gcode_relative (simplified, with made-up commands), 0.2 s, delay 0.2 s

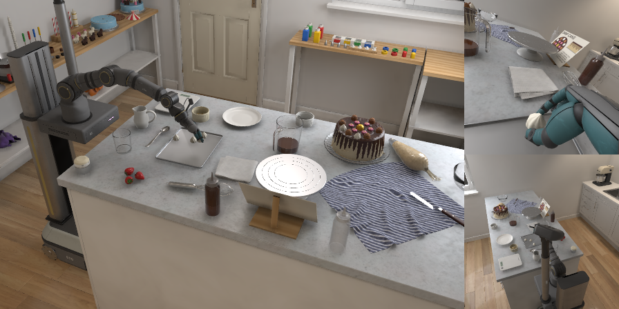R 748 8 79, 25 33 -91, 79 -61 0, 13, tips 13 22 105, 13 58 106, 5 37 55. Base. Camera 1551 -1486 1162, -33 76 -57, 91 40 1

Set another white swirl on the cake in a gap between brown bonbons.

G91 G1 X-28.6 Y26.7 Z25.1 A-2.9 B1.2 C8.6 S0.0
